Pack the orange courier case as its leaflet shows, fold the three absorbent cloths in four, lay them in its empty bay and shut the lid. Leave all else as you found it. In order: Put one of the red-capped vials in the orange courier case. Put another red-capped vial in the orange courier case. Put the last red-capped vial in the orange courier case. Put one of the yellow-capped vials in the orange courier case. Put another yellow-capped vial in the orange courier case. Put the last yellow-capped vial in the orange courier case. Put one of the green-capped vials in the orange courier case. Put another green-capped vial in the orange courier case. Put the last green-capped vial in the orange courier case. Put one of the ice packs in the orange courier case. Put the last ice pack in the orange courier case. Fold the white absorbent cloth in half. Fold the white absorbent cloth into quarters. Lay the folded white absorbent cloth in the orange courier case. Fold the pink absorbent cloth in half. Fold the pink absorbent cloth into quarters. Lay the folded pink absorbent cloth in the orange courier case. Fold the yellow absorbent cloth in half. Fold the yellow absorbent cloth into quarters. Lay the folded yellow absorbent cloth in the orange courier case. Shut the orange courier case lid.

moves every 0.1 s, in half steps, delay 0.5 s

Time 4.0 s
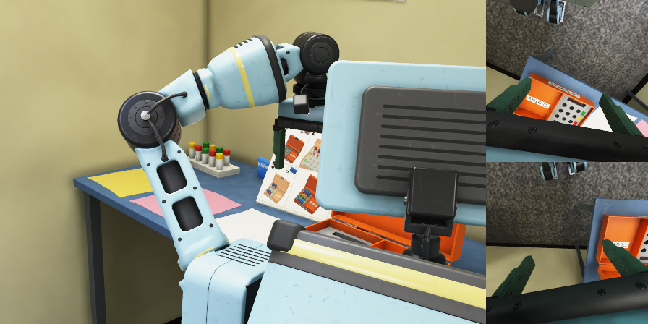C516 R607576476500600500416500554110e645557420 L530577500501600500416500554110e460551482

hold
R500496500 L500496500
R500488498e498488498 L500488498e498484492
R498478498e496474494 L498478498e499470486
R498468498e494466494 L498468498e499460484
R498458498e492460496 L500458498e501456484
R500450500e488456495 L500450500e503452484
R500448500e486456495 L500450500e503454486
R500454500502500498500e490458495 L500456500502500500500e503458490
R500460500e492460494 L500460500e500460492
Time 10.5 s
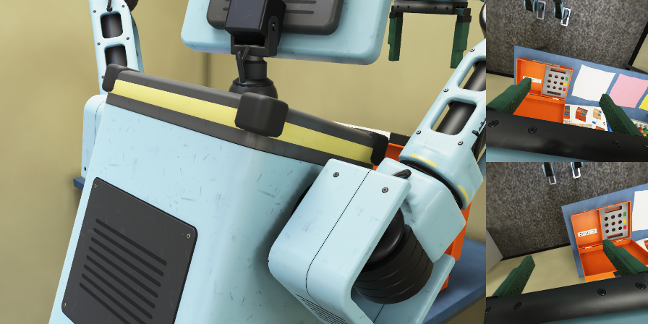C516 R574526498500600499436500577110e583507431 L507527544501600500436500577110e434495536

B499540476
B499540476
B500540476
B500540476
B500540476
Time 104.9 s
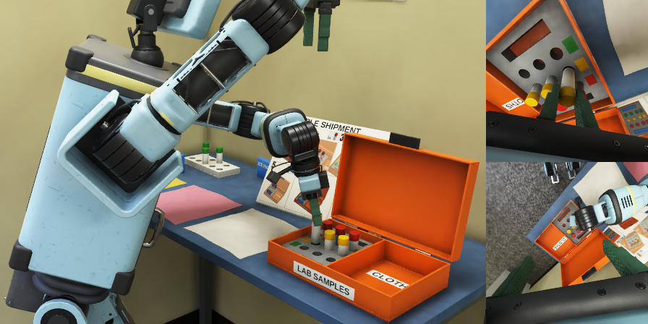C516 R536526560500600499485501599110e508507498 L546633575525597498506501600023e505585649

L500508500
hold
L500500500
hold
hold
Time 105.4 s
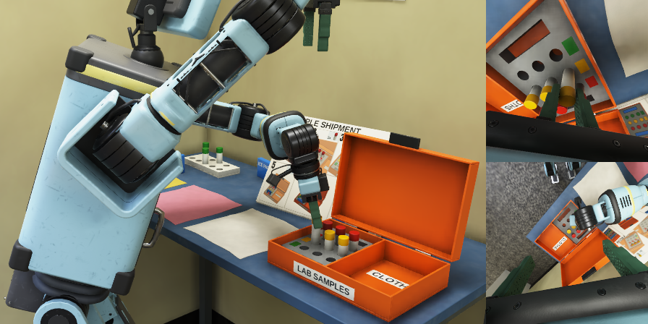C516 R536526560500600499485501599110e508507498 L546635575525597498506501600023e505586649

L500508500
L500516500
L500520500
L500518500
L500516500
L500514500
hold
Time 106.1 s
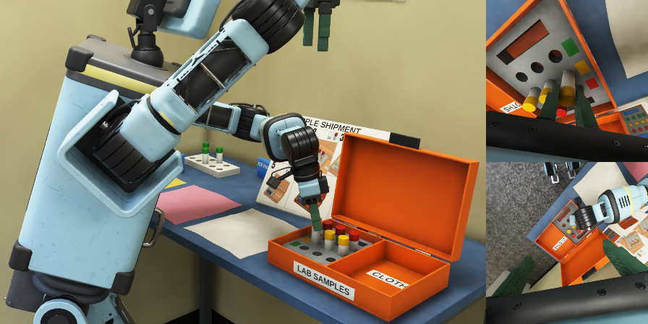C516 R536526560500600499485501599110e508507498 L546637576525597498506501600023e504588649

hold
hold
L500502500502500500510
L500502500502500500508
L500500500500500500500
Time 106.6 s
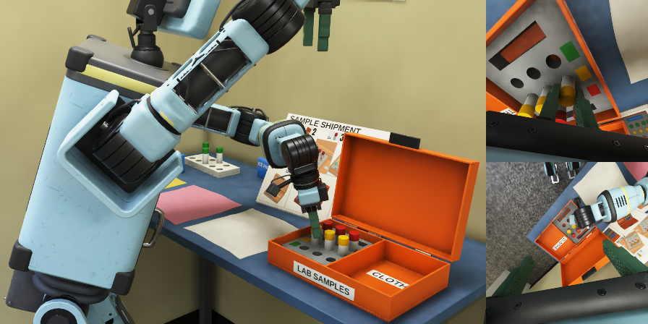C516 R536526560500600499485501599110e508507498 L546641576525597498506501600023e504590648

hold
L500492500
L500482500
L500468500e506478502
L500458500e508472502
L500458500500500498500
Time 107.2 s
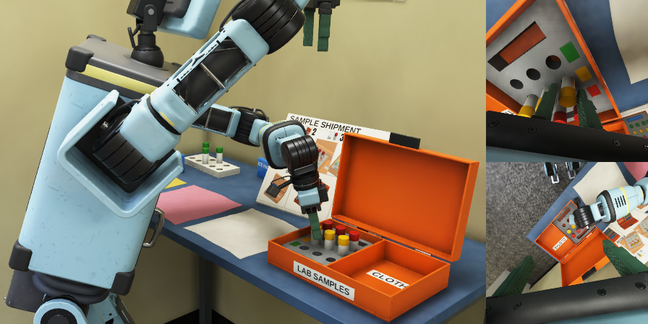C516 R536526560500600499485501599110e508507498 L546641575525597498507500600031e504589648

L500468500
L500480500
L500492498
hold
hold
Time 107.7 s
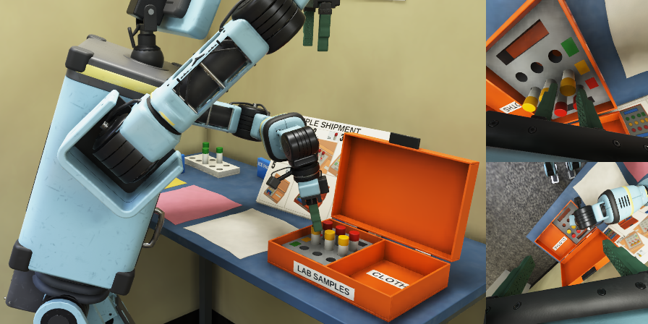C516 R536526560500600499485501599110e508507498 L546633575525597498506500600031e505585649

hold
L491496514500498500500
L482490529500494500500
L471484546500490500500
L462480560500488500500
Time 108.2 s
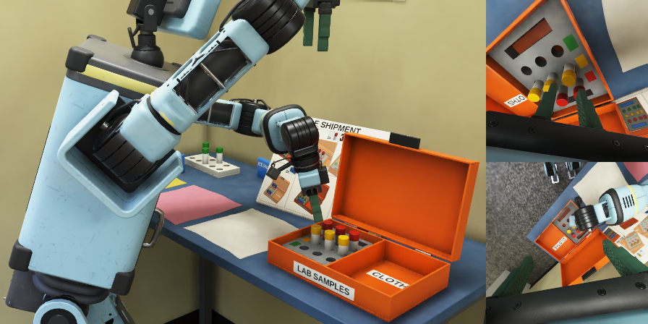C516 R536526560500600499485501599110e508507498 L546630575526597498506500600031e506583649

L456478572500484500500
L451476579500482500500e460486570
L449478583502482502500e454482571
L451480583502482500503e448486569
L451482583500482500500e440488569
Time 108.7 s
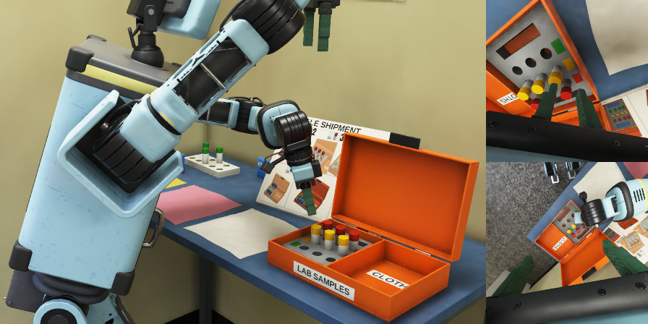C516 R536526560500600499485500599110e508507498 L539625587526596500498500600031e501583658

L449486585500480502500e434488566
L451486587500474502500e430486562
L451490587500472500500e422486560
L451494587502472500500e417484555
L453494587502470500500
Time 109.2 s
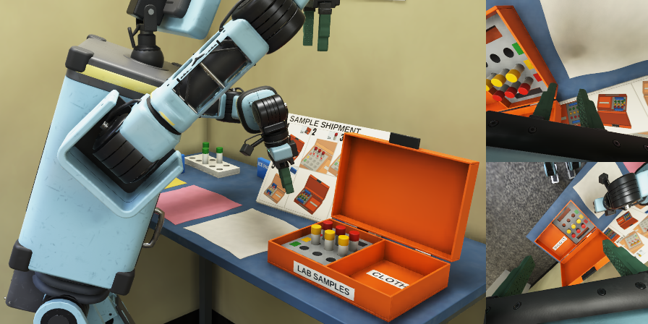C516 R536526560500600500485500599110e509507498 L527620608526596505483500599034e488579677

L453496587500470500500
L453500587500470502500
L453500589500470502500
L453500589500472500500
L453500587500472500500
